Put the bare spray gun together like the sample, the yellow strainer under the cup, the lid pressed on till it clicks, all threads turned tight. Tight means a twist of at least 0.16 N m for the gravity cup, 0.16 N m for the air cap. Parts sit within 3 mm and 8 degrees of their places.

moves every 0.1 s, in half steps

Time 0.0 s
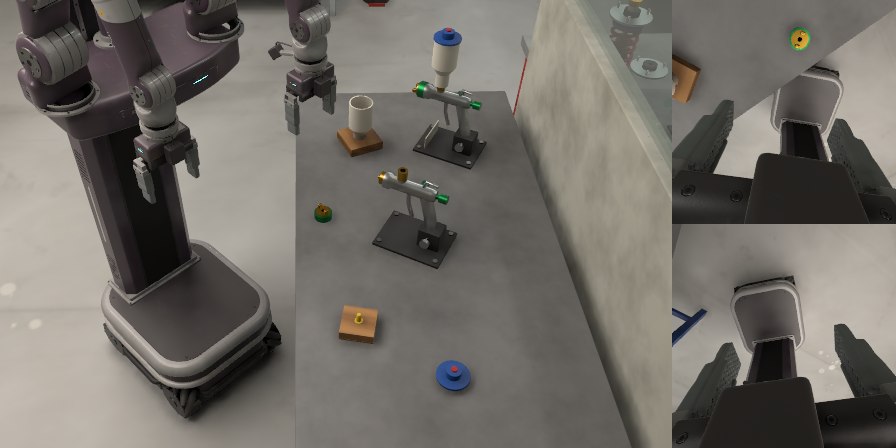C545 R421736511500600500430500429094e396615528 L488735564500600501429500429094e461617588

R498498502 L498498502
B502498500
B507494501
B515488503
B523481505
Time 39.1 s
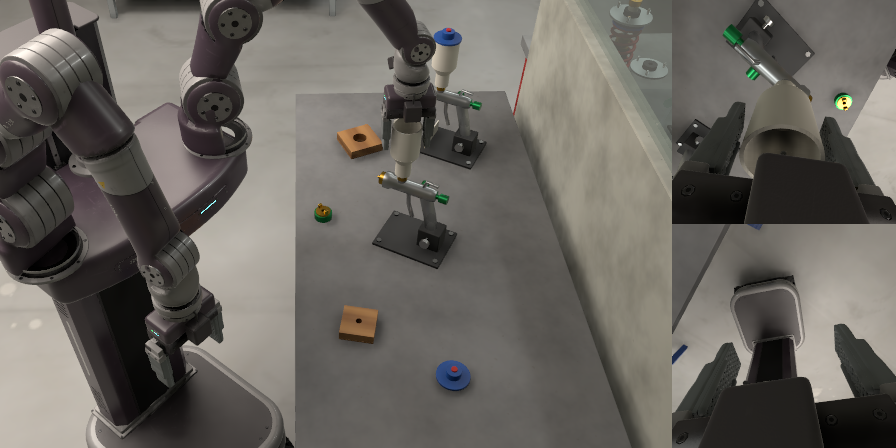C545 R444736410500600500437500422094e417615425 L536730538500600500402500482073e489621526

L498498500500396500500
L496498500498398500500
L496498500498398500500
L496498500498398500500
L498498500500398500500
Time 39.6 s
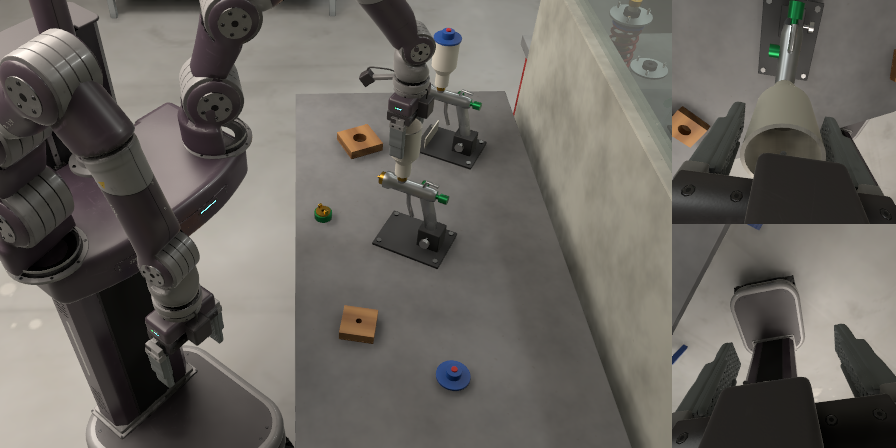C545 R444736410500600500437500422094e417615425 L536730538500600500458500409073e489621526

L498498500500398500500
L498498500498398500500
L498498500498396500500
L496498500498398500500
L496498500500398500500
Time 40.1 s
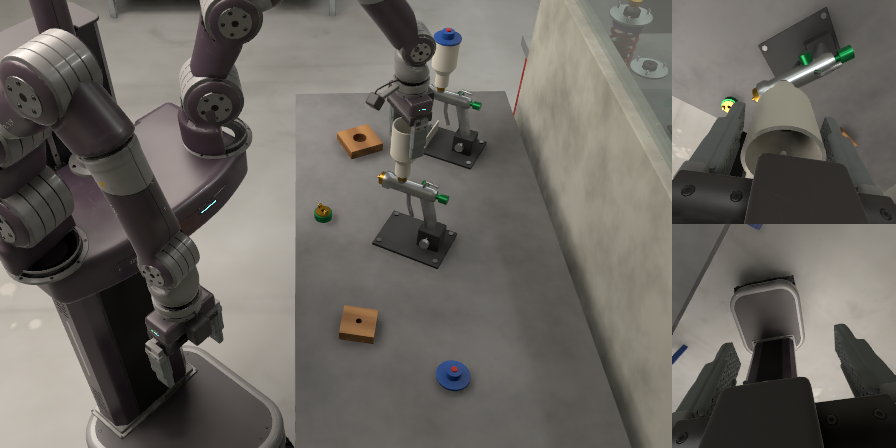C545 R444736410500600500437500422094e417615425 L536730538500600500542500409073e489621526

L498496500500398500500
L498496500498398500500
L498498500498398500500
L496498500500402500500
L496500500500424500500
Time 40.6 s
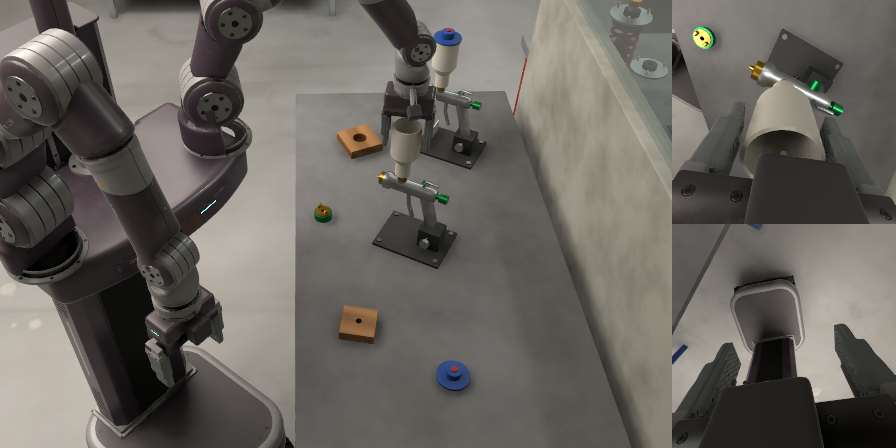C545 R444736410500600500437500422094e417615425 L536730538500600500599500489073e489621526

L498500500500452500500
L498500500500476500500
hold
hold
L496496500500500498483
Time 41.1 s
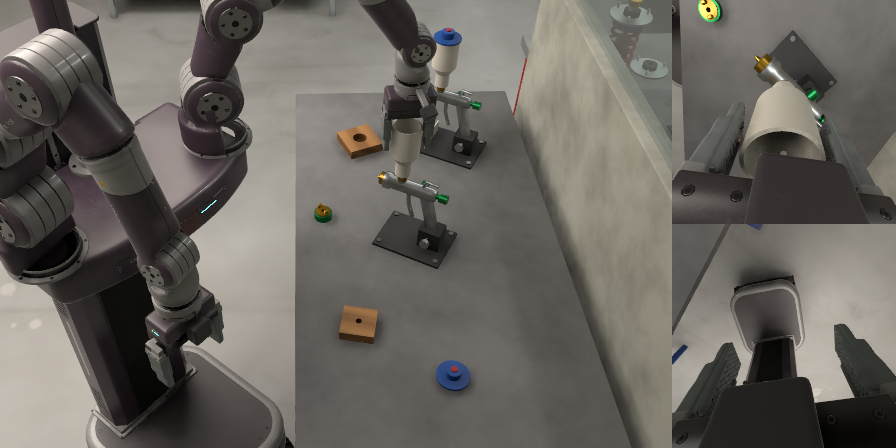C545 R444736410500600500437500422094e417615425 L536730538500600500599500512073e489621526

hold
hold
hold
L496498500500508500500
L496498500500544500496
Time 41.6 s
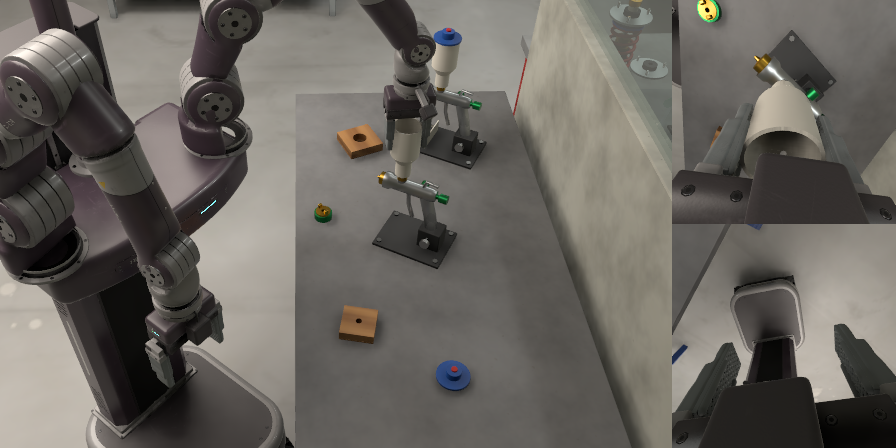C545 R444736410500600500437500422094e417615425 L536730538500600500599500510060e489621526

L496498500500584500500
L496498500500602500500
L496498500502604500500
L496498500502606500500
L496498500502606500500
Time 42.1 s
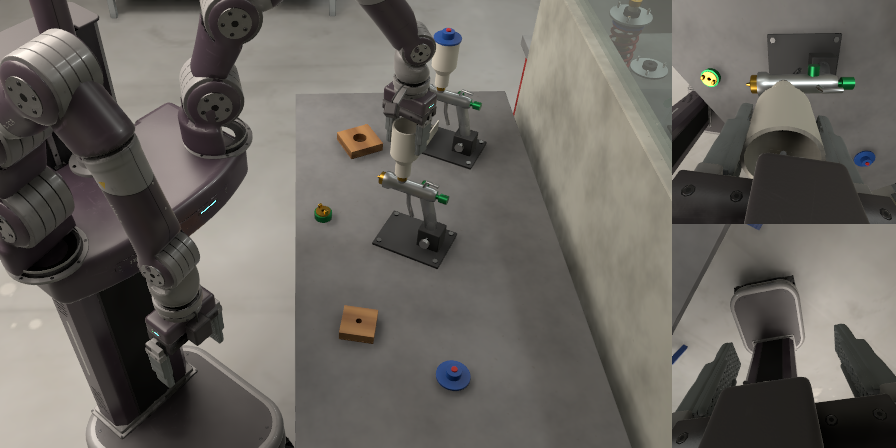C545 R444736410500600500437500422094e417615425 L536730538500600500571500429059e489621526

L496498500500606500500
L496498500502604500500
L496498500502606500500
L496498500502606500500
L496498502502606498500
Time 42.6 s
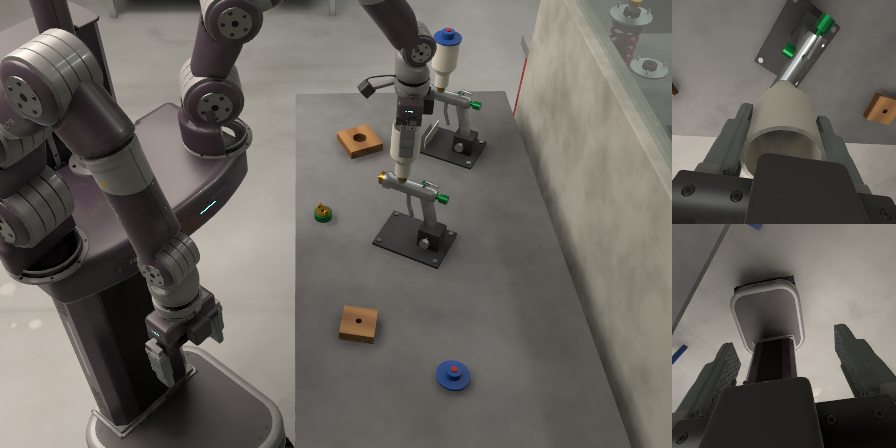C545 R444736410500600500437500422094e417615425 L536730538500600500481500402059e489621526

L496498502502606498500
L496496502502606498500
L496496502502606498500
L498496502502606498500
L498496502502606498500
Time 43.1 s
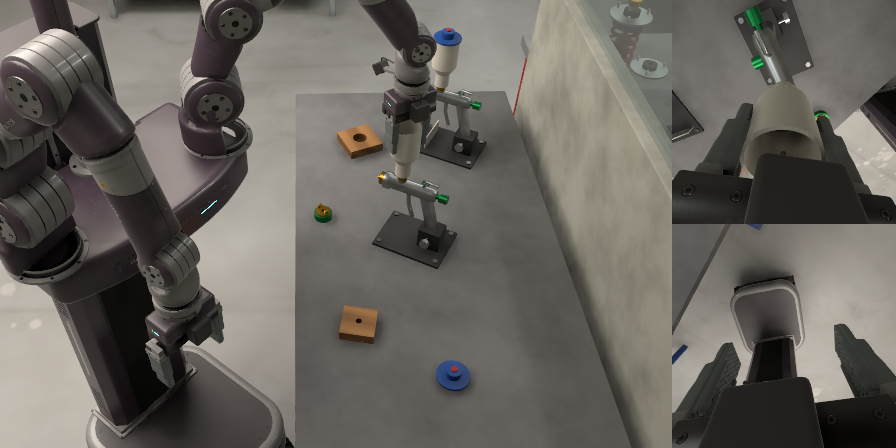C545 R444736410500600500437500422094e417615425 L536730538499600500408499462059e489621526

L498496502502606498500
L498496502502606498500
L498496500502606498500
L498496500500606498500
L498496500500606498500
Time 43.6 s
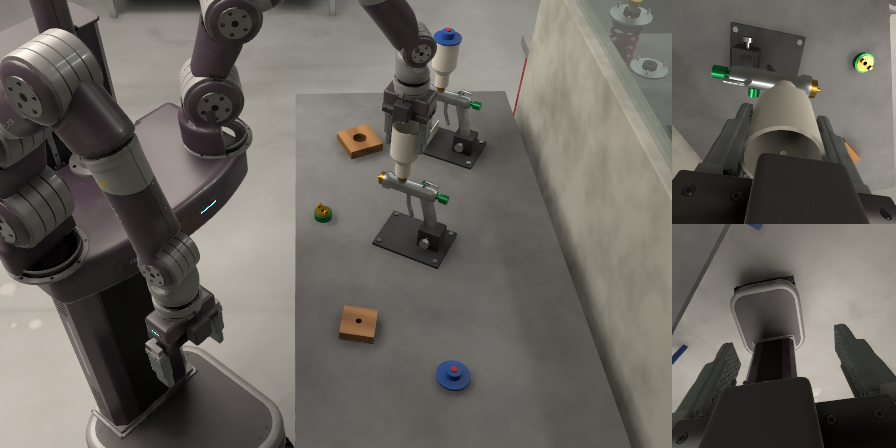C545 R444736411500600500437500422094e417615425 L536730538499600500417499556059e489621526

L498496500500598498500
L498496502500562498500
hold
hold
L498496500500500498500
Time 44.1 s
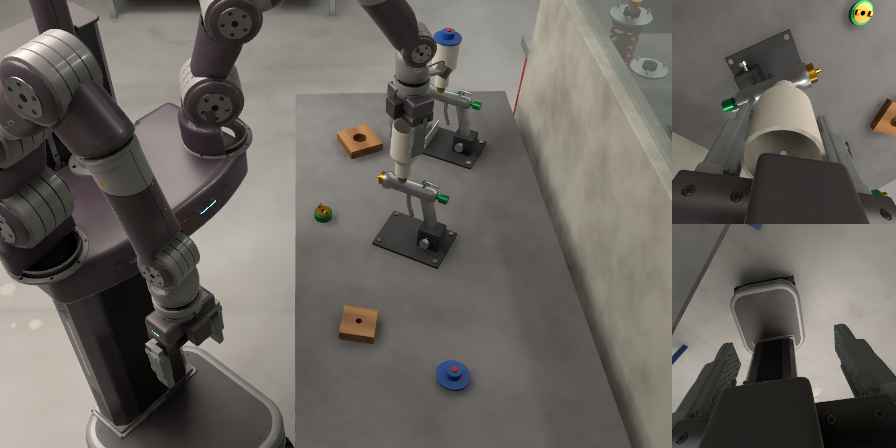C545 R444736410500600500437500422094e417615425 L536730538499600500451500587059e489621526

L498496500500500498514
hold
hold
hold
L496498500500492500500
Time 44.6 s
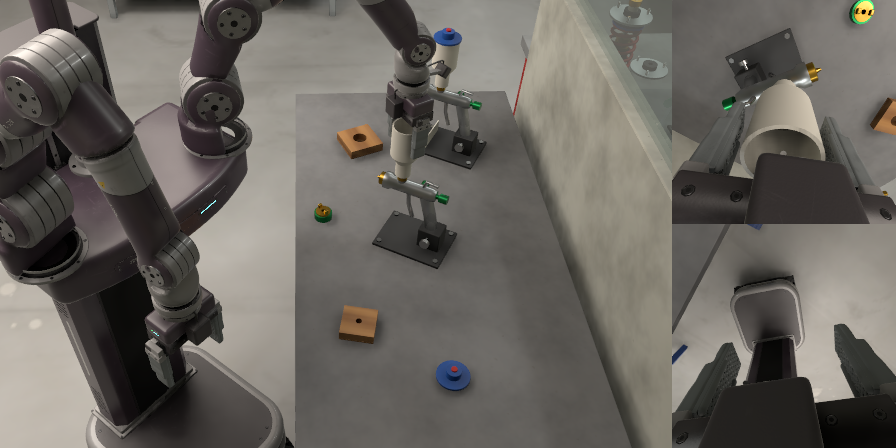C545 R444736410500600500437500422094e417615425 L536730538500600500451500587073e489621526

L496498500500454500500
L498498500500412500500
L498498500498392500500
L498498500498390500500
L496498500500388500500
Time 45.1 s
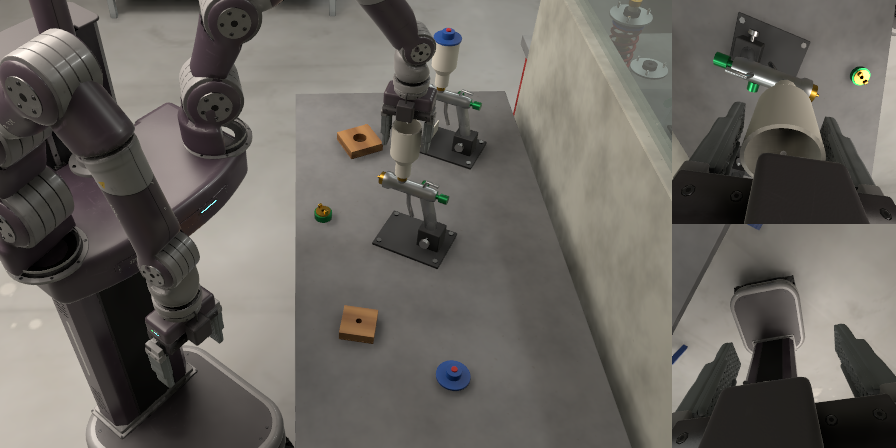C545 R444736410500600500437500422094e417615425 L536730538500600500402500521073e489621526

L496498500500388500500
L498498500500388500500
L498498500498388500500
L498498500498388500500
L496498500498388500500
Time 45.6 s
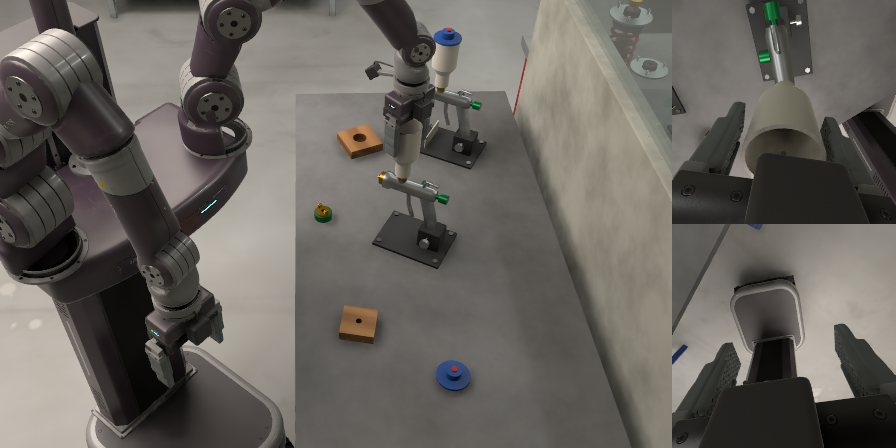C545 R444736410500600500437500422094e417615425 L536730538500600500433500426073e489621526

L496498500500390500500
L498496500500388500500
L498496500498388500500
L498498500498388500500
L496498500498388500500
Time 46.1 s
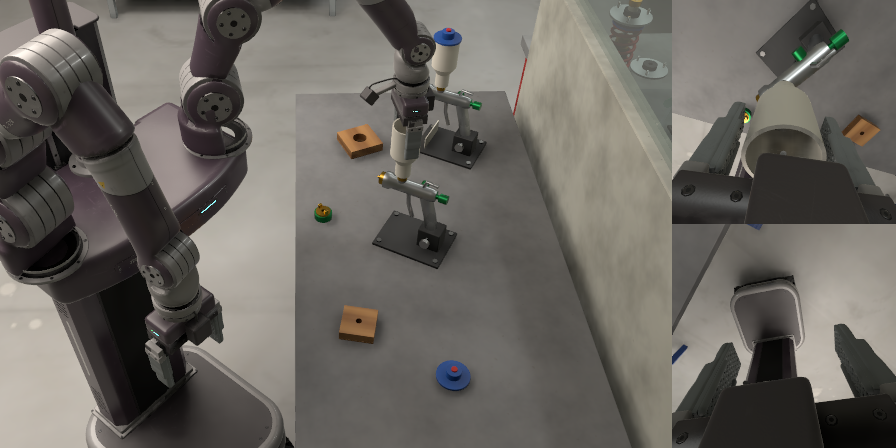C545 R444736410500600500437500422094e417615425 L536730538500600500529500404073e489621526

L496498500498388500500
L498498500498388500500
L498498500498388500500
L498498500500390500500
L498498500500390500500
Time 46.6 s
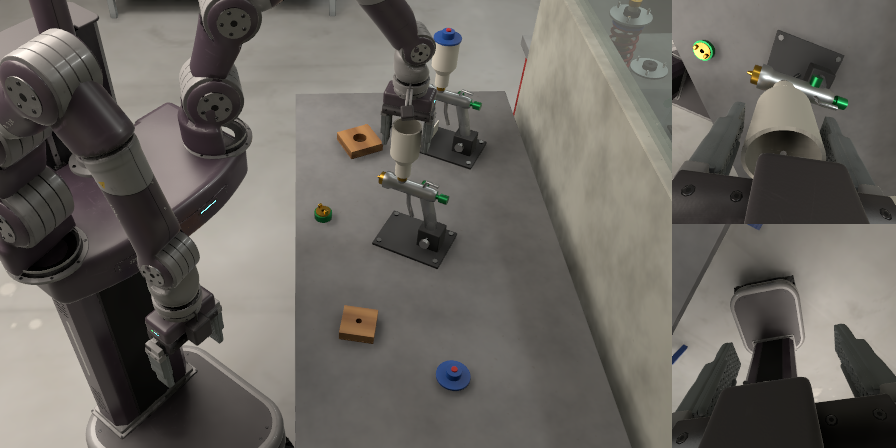C545 R444736410500600500437500422094e417615425 L536730538500600500597500477073e489621526

L498498498498388500500
L496498500498394500500
L496498500500418500500
L498498500500450500500
L498498500500476500500
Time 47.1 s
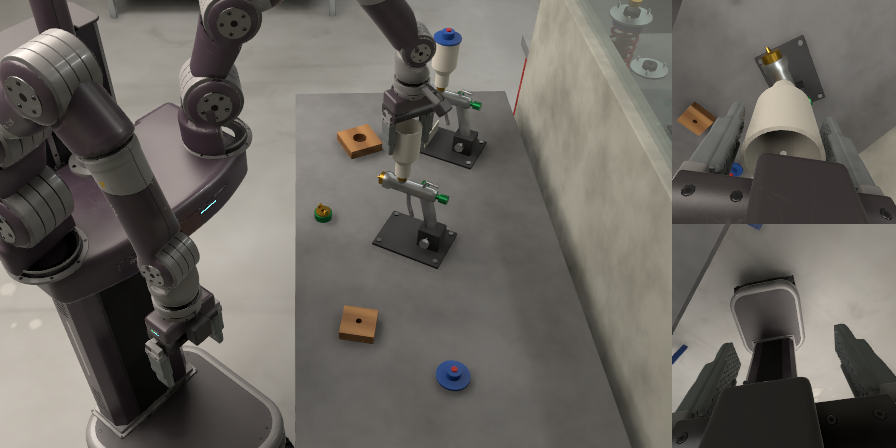C545 R444736410500600500437500422094e417615425 L536730538500600500588500548073e489621526

hold
hold
L498498500500500498480
hold
hold
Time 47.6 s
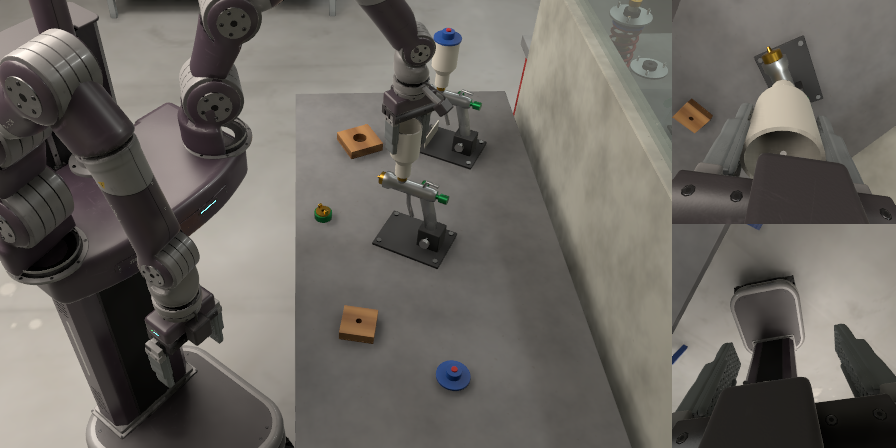C545 R444736410500600500437500422094e417615425 L536730538500600500587500549059e489621526

hold
L498498500500508500500
L498498500500546500493
L498498500500588500500
L498498500502606500500
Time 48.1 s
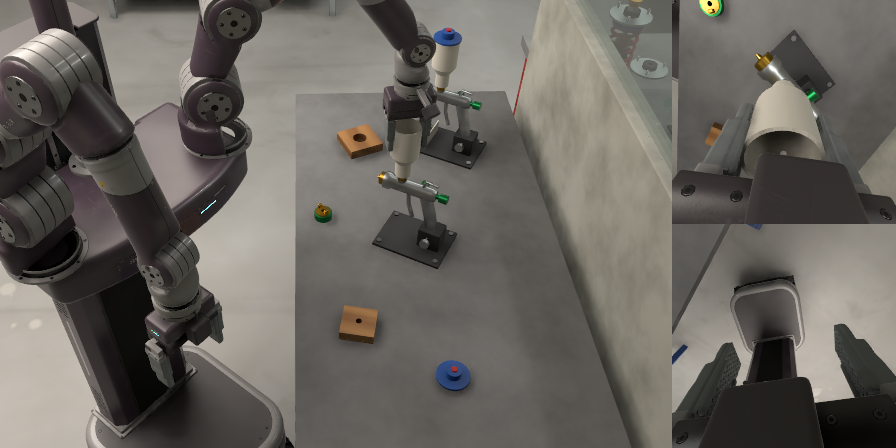C545 R444736410500600500437500422094e417615425 L536730538500600500600500508059e489621526

L496498500502610500500
L496498500502610500500
L496498500502610500500
L496498500502612498500
L496498500502612498500
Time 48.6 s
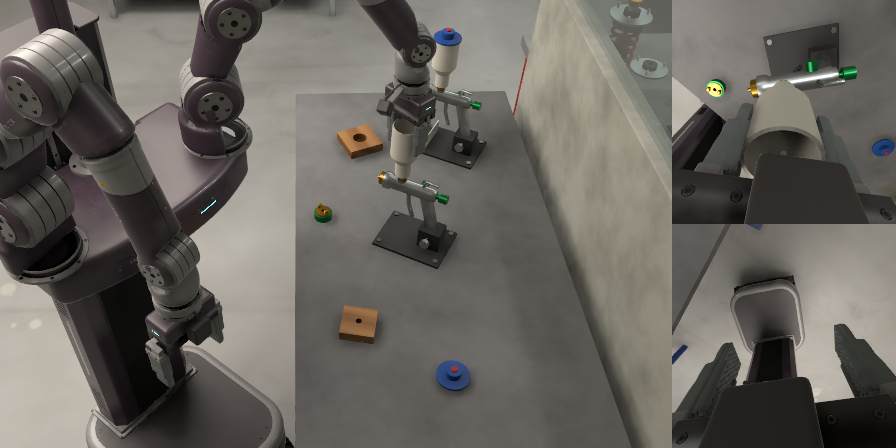C545 R444736410500600500437500422094e417615425 L536730538500600500558500419059e489621526

L496498500502612498500
L496498500502610500504
L496498500502610500500
L496498500502612498500
L496498502502612498500
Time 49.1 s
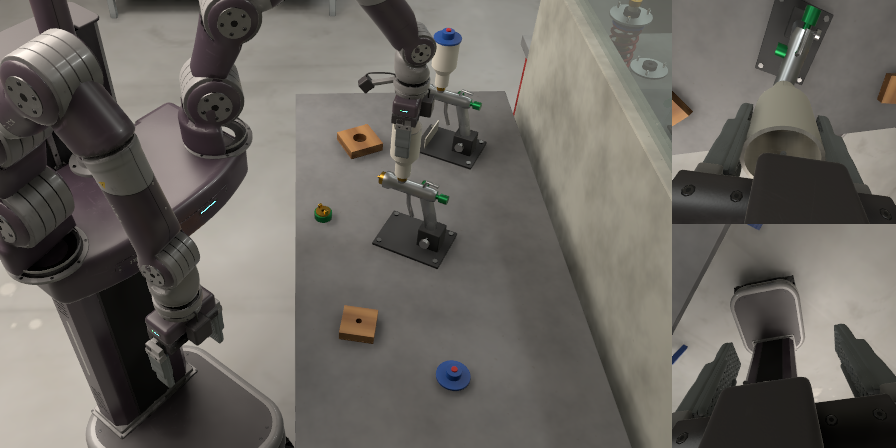C545 R444736410500600500437500422094e417615425 L536731538500600500460499408059e489621526

L496498502502610498500
L496496502502610498500
L498496502502610498500
L498496502502612498500
L498496502502612498500
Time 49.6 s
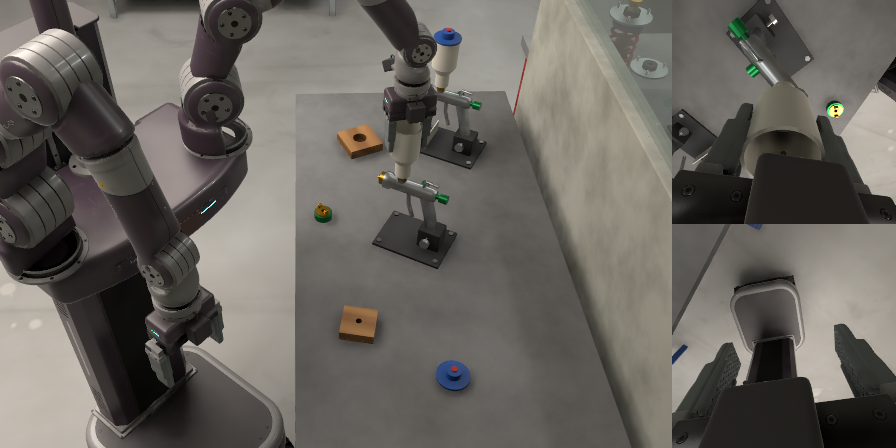C545 R444736410500600500437500422094e417615425 L536731538499600499401499487059e489622527

L498496502502612496500
L498496502502604496500
L498496502500578498500
L498496500500548498500
L498496500500524498500
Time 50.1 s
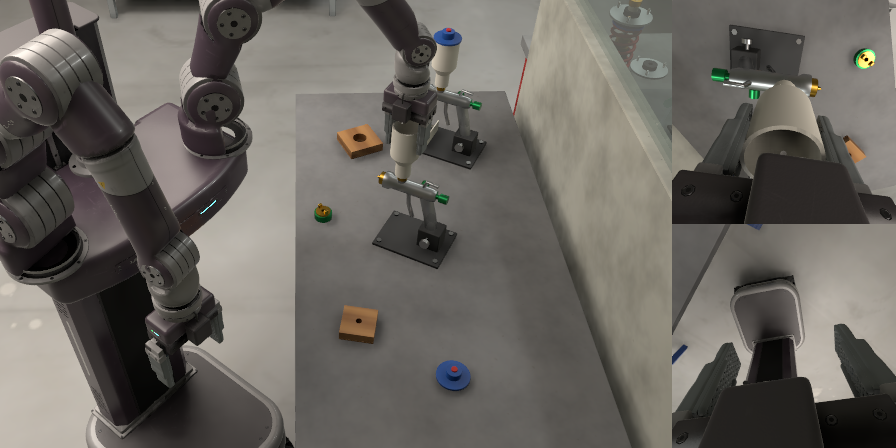C545 R444736410500600500437500422094e417615425 L536731538499600500415499552060e489621526

hold
hold
L498496500500504498517
hold
hold
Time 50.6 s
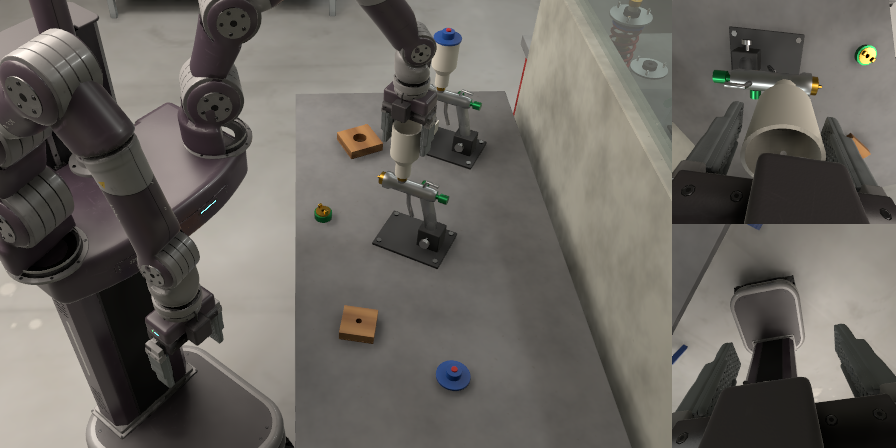C545 R444736410500600500437500422094e417615425 L536730538500600500416500555077e489621526

hold
hold
L496488500
L496476500
L496458500
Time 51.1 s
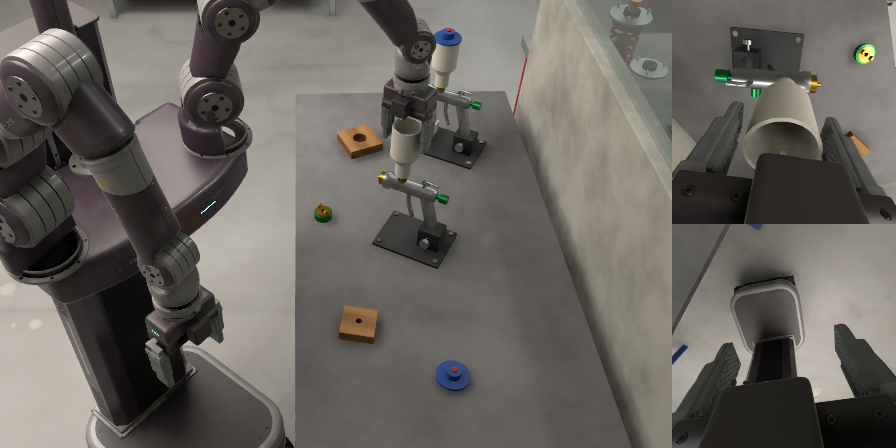C545 R444736410500600500437500422094e417615425 L536728538500600500417500555077e488620526

L496442500
L496434496500498500500
L499436488500494500500
L504444462500488500500
L508460436498480500500
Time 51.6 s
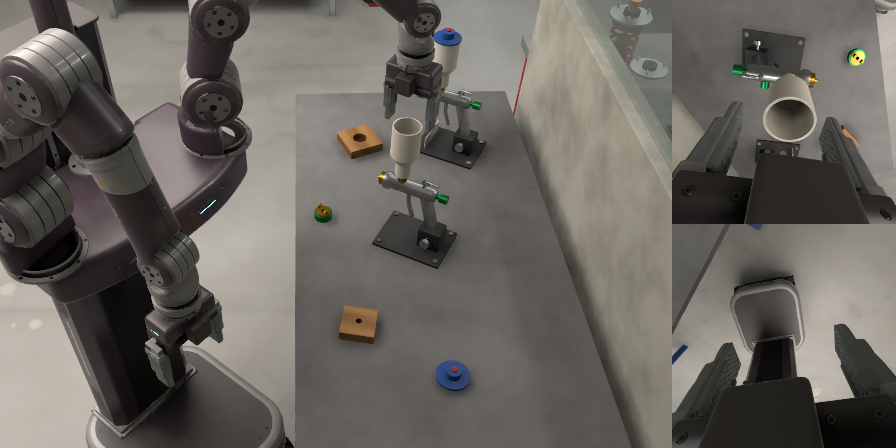C545 R444736411500600500437500422094e417615425 L537712533501600501413500550077e480614523

L514486413498472502500
L517512399498468502500
L517534399500464500500
L515548405498462500500
L514554411498460500500
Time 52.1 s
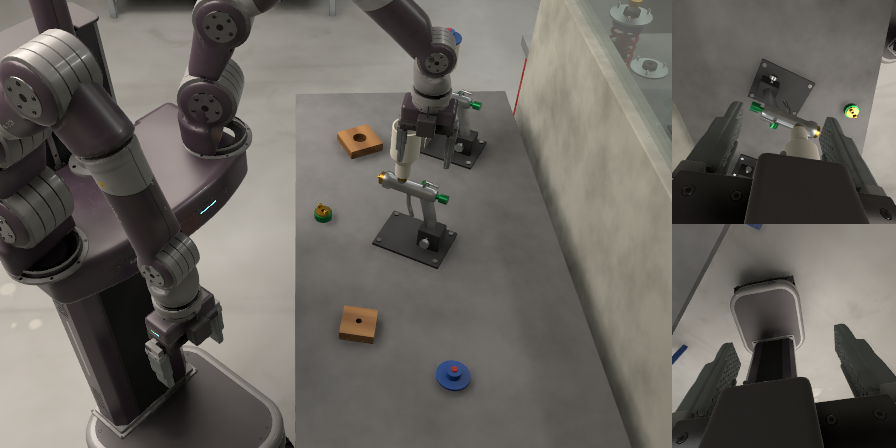C545 R444736410500600500437500422094e417615425 L542718507500600501402499520077e486617513

L512558419498460500500
L513560423498460500500
L513560427498460498477
L511560427498460498500
L511560427498462500500
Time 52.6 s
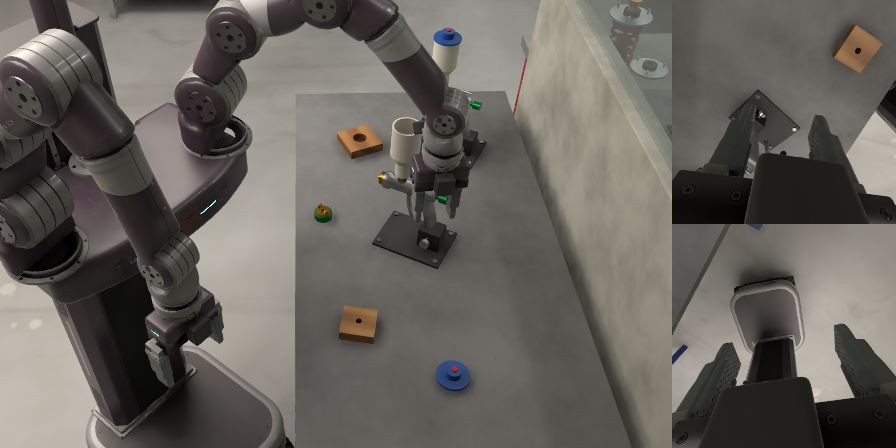C545 R444736410500600500437500422094e417615425 L546734487500600501401500483054e496627502

L511560427498462500500
L513558429498460498500
L511560429498460498500
L511560427498462500500
L513562423498462500500
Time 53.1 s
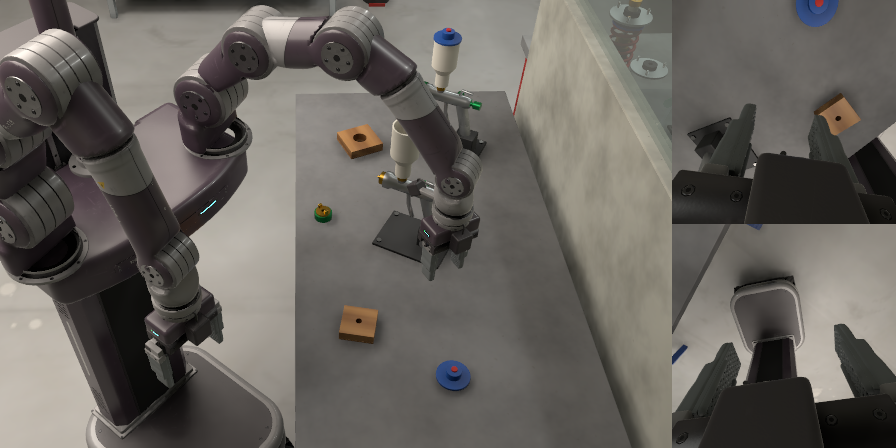C545 R444736410500600500437500422094e417615425 L550750468499600501414500450054e504642489

L513564421498460500500
L514570419498460498500
L514574419498462498500
L513576425498466498500
L512574435498470498500
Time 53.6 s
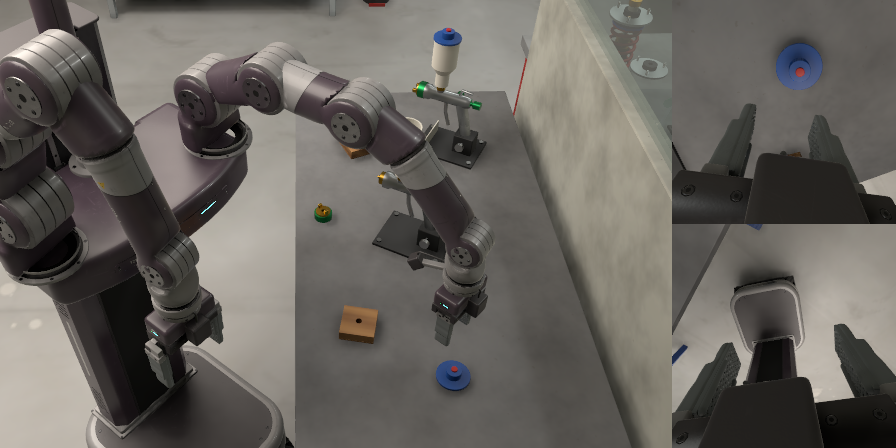C545 R444736410500600500437500422094e417615425 L555770447500600501436501424054e509664476

L508568453498476500500
L505558470498482500500
L501542486498490498500
L498526496498494498500
L500510498
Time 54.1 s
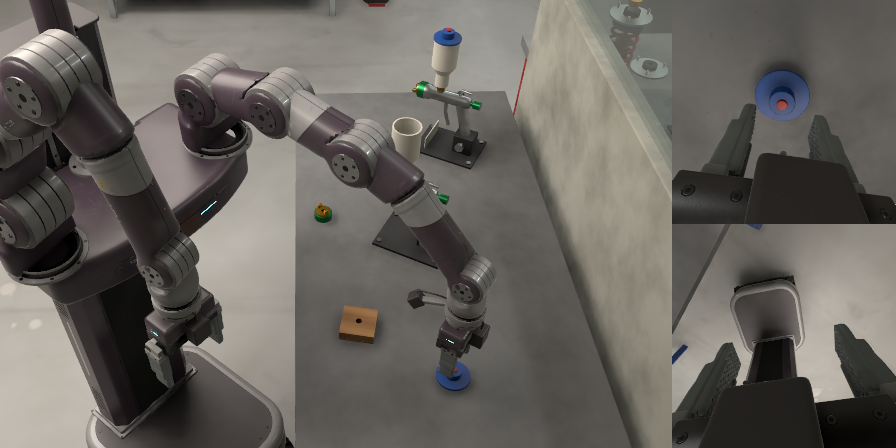C545 R444736410500600500437500422094e417615425 L556781441500600501445500416054e509680472

L498504500
L498500502
hold
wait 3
L500498502
hold
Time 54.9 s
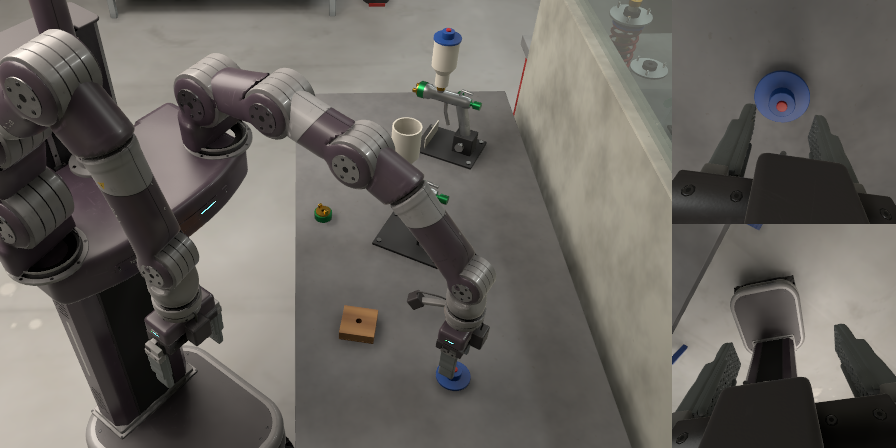C545 R444736410500600500437500422094e417615425 L556782442500600501445500416054e510681472

hold
hold
L500502502
L500510502
L502522500
L504532500
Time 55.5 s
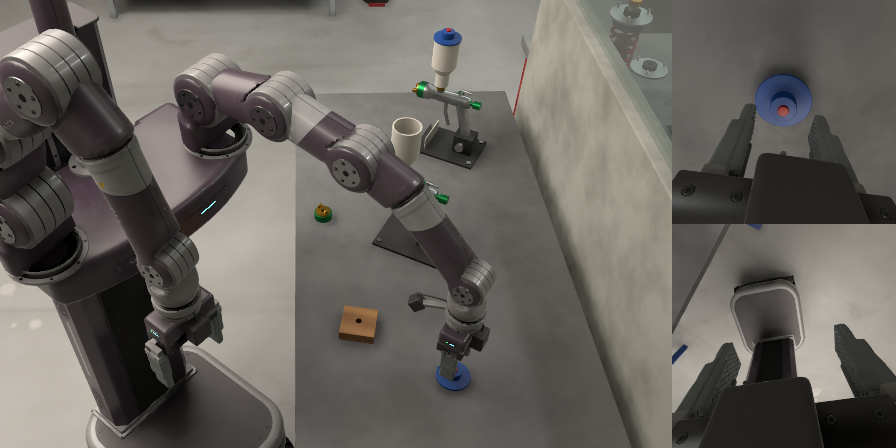C545 R444736410500600500437500422094e417615425 L556784442500600501445500416054e510684472

L504534500
L502532500
L498522500
L498512502
L498504502
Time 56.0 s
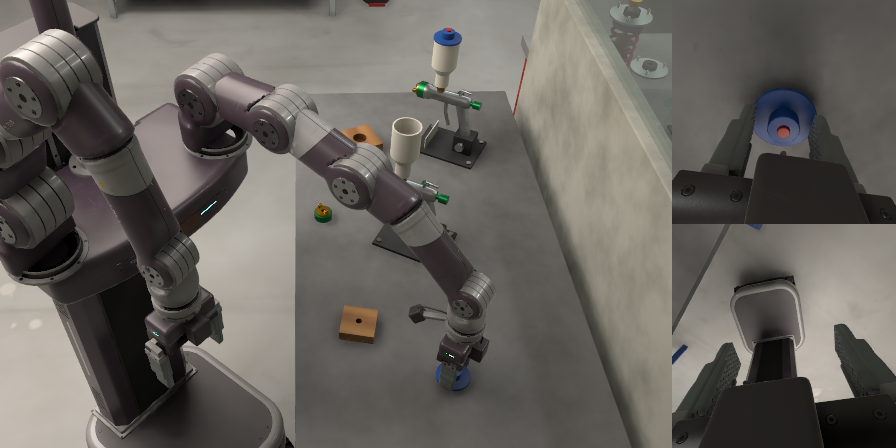C545 R444736410500600500437500422094e417615425 L557792442500600501445500416054e510693472

hold
L498498500
hold
L498498502498500500466
L498498502
hold
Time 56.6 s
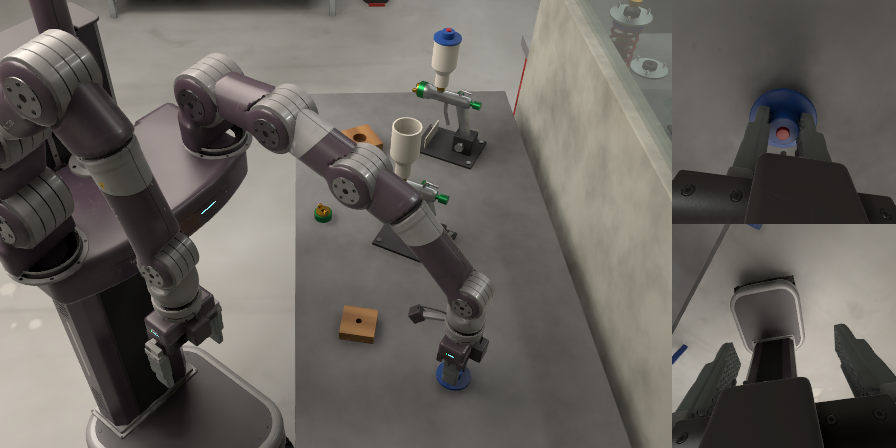C545 R444736410500600500437500422094e417615425 L557792442500600500445500416029e510693473

hold
L498496500
L498488500
L498476502
L495458510500494500500
L494440518500486500500
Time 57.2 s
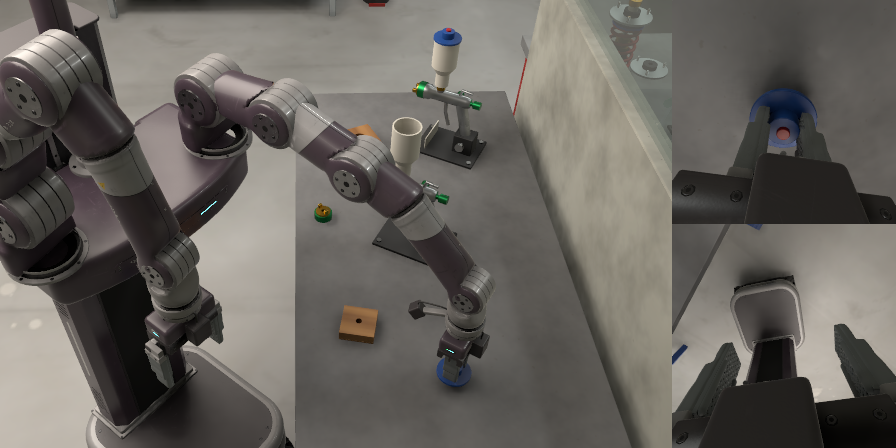C545 R444736410500600500437500422094e417615425 L557788442500600499447500415029e510687473

L491426535502478500500
L487418553502472500500
L484414567500468502500
L481418573500464502500
L481424575502462502500
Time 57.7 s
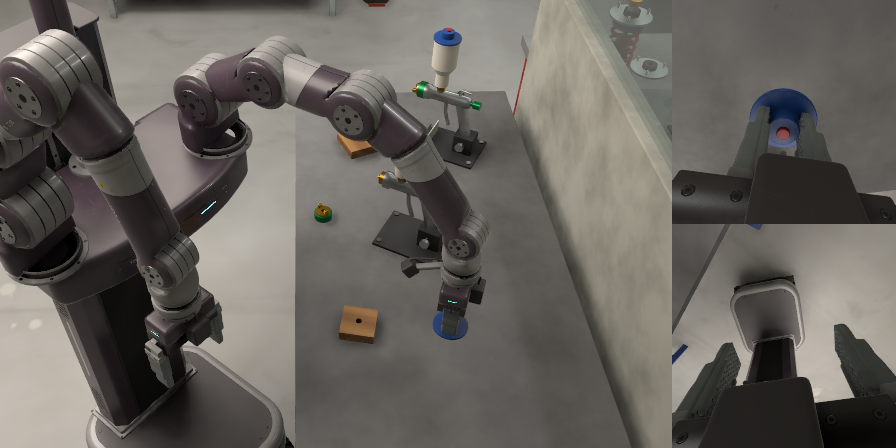C545 R444736410500600500437500422094e417615425 L554767456501600499470499404029e509660480

L483428573502462502500
L483430571502460502500
L484434569502460502500
L486434567502462502500
L484436565502462500500
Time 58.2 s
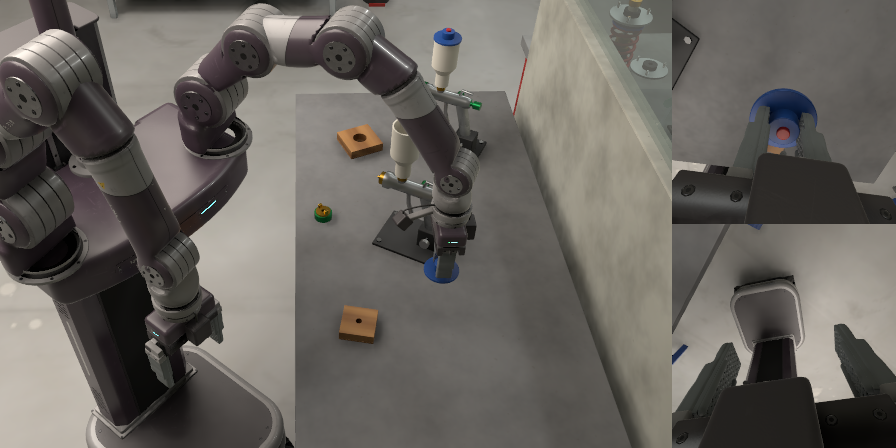C545 R444736410500600500437500422094e417615425 L550749474500600499506499400029e504641492

L484436565502462500500
L484436563500462502500
L486436563500460502500
L486436563502460500500
L486436563502462500500
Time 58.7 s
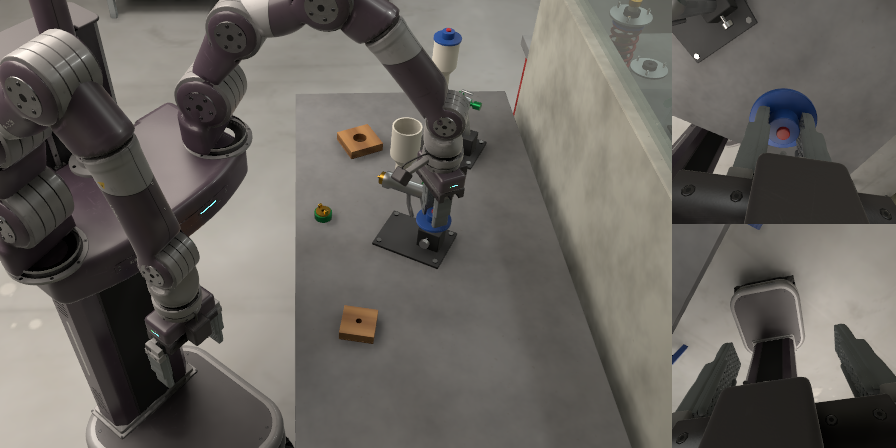C545 R444736410500600500437500422094e417615425 L546733490501600500540500408029e495627503

L486434563500462502500
L484434563500462502500
L484436567502462502500
L483436571502462500500
L483436577500460500500
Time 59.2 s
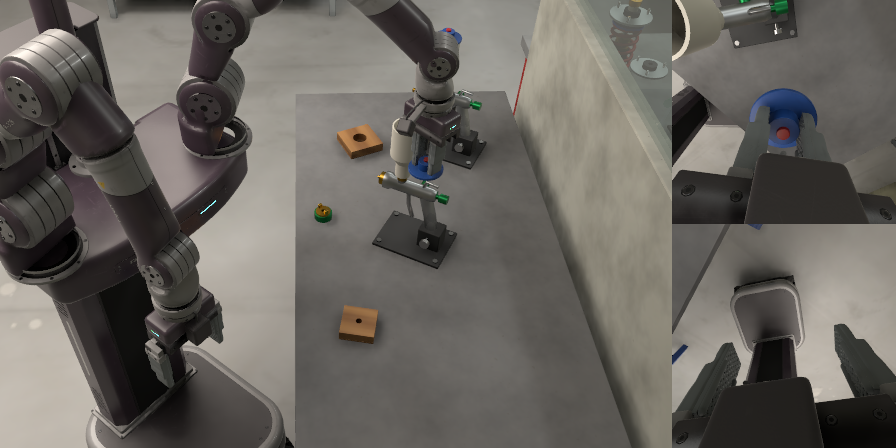C545 R444736410500600500437500422094e417615425 L543716508501600500569499428029e485617512

L480440583500462500500
L480448590502464502500
L479468594502466502500
L482492591502470500500
L485512573502476500500
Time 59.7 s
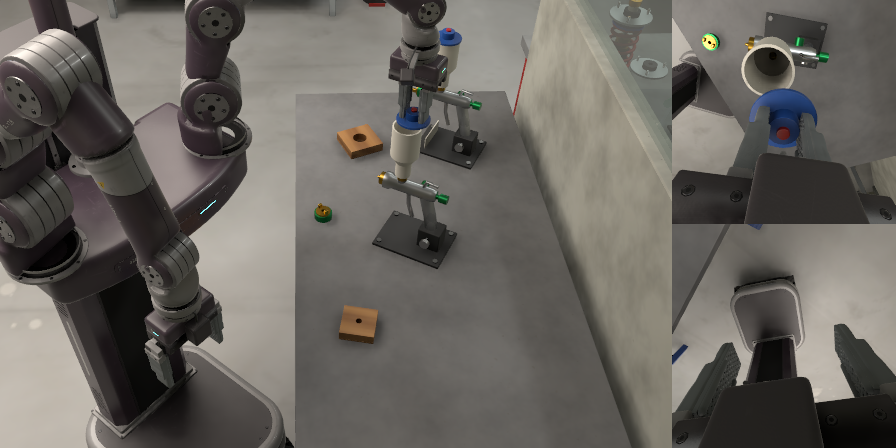C545 R444736410500600500437500422094e417615425 L537706531500600499588499453029e478612521

L489526549502484500500
L493528528502490500500
L497520512502494500500
hold
hold
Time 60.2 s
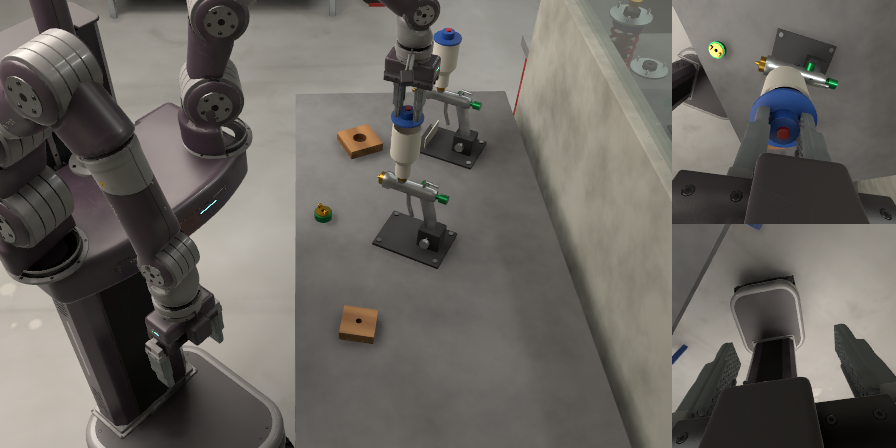C545 R444736410500600500437500422094e417615425 L536712538500600500592500461029e480614524

L496498500
hold
hold
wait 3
L498498498
hold
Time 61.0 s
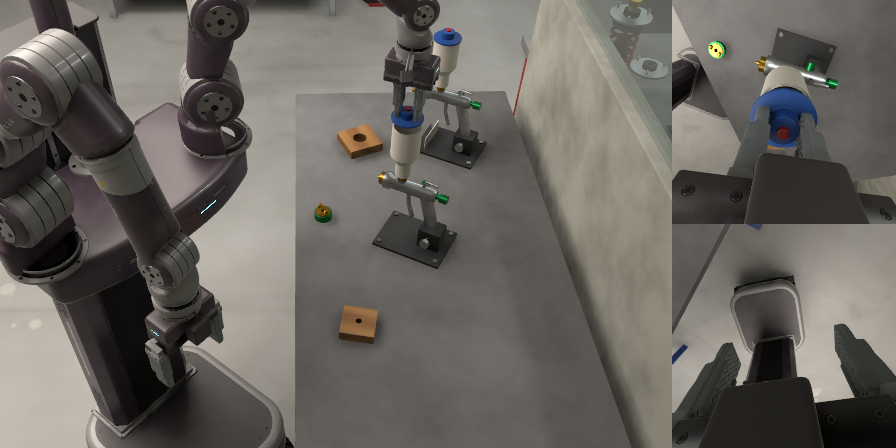C545 R444736410500600500437500422094e417615425 L536712538500600500592500461029e480614524

hold
hold
L496504500
L496512500
L498518500
L498518500
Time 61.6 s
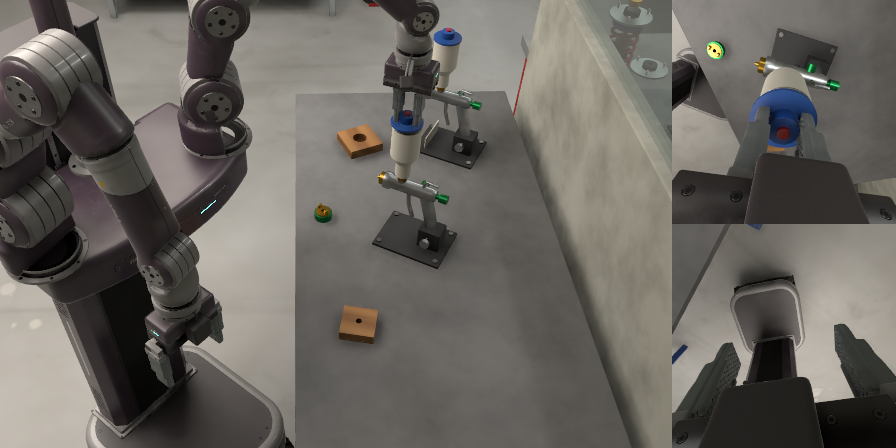C545 R444736410500600500437500422094e417615425 L536715538500600500592500461029e481615524

L498518500
L498516500
L496516500
L494518499
L496520500
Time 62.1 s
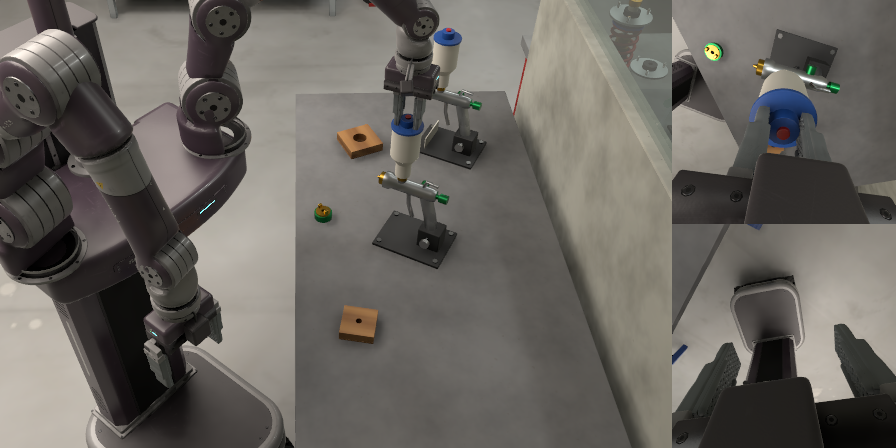C545 R444736410500600500437500422094e418615425 L536717538500600501592500461029e483616525

hold
hold
L494512499
L494504499
L494498499
R498498500 L494494499
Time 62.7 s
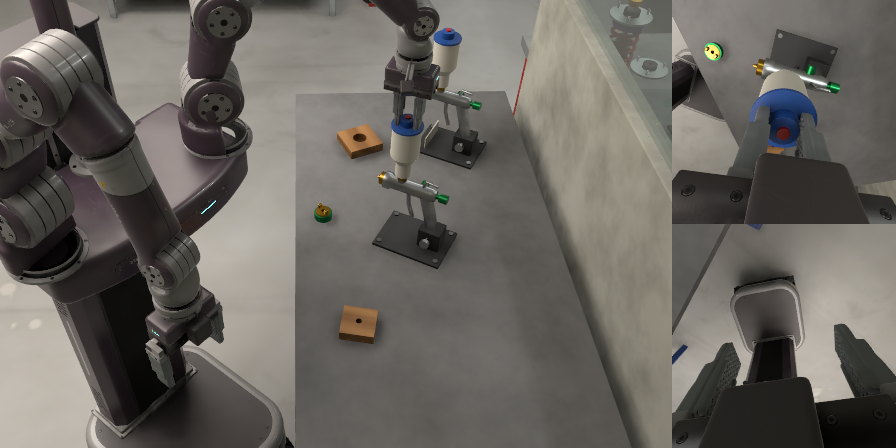C545 R445736410500600500437500422094e417615425 L536717538500600501592500461029e482616525

hold
hold
hold
L494494499498500500515
hold
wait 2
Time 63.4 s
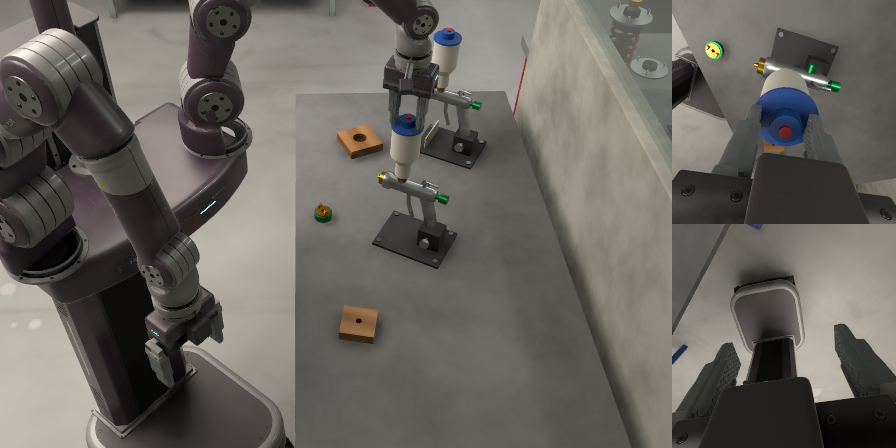C545 R444736410500600500437500422094e417615425 L536716538500600500592500461044e482616525

L500494500
L500486500
L496472500
L492456501500498500500
L477452506500494500500
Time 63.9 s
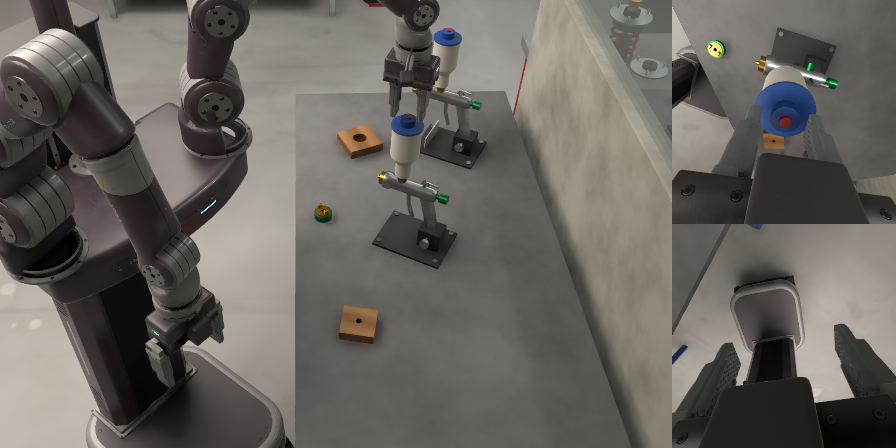C545 R444736410500600500437500422094e417615425 L536711538500600500592500462044e479614524

L456456516500490500500
L433470526500488500500
L416490534500484500500
L410518536502480500500
L415546532502478502500e471494507
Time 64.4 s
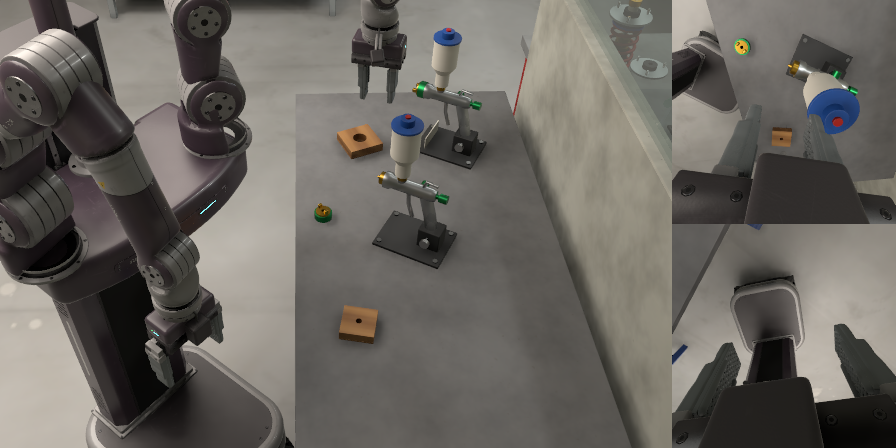C545 R444736410500600500437500422094e418615425 L519706545501600500597499474044e464608524

Re500498498 L430570524500478502500e501500514
L446586519500476502500
L459594514502474502520
L465598509502474500500
L469600505502476500500
